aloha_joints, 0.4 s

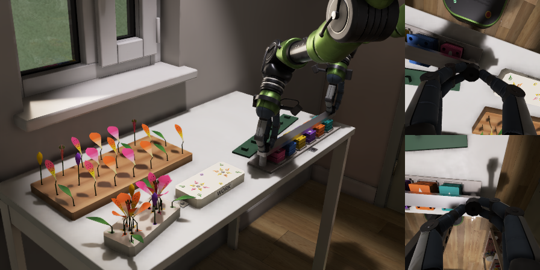R joints 27 2 67 31 -95 49, 387 -314 71, 0 0 -100, 17 -99 0, 21, tips 0 -19 144, 12 19 146, -12 18 146. L joints -33 7 61 -27 -98 -41, 387 77 71, 0 0 -100, -21 98 0, 22, tips 0 19 144, 12 -19 146, -12 -20 146. Torso joints 835. Base. Camera -185 1027 608, 58 -70 -43, -76 -65 4
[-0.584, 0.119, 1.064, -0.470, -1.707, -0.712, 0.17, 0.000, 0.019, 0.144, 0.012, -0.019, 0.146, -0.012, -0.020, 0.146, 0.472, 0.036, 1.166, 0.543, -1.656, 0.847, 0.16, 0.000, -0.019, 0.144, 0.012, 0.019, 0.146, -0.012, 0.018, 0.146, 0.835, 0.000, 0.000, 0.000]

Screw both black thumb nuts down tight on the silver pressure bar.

[-0.602, 0.098, 1.091, -0.526, -1.659, -0.814, 0.04, 0.000, -0.008, 0.130, 0.012, 0.004, 0.136, -0.012, 0.003, 0.137, 0.493, 0.008, 1.199, 0.601, -1.587, 0.964, 0.04, 0.000, -0.001, 0.137, 0.012, 0.002, 0.140, -0.012, 0.003, 0.141, 0.835, 0.000, 0.000, 0.000]
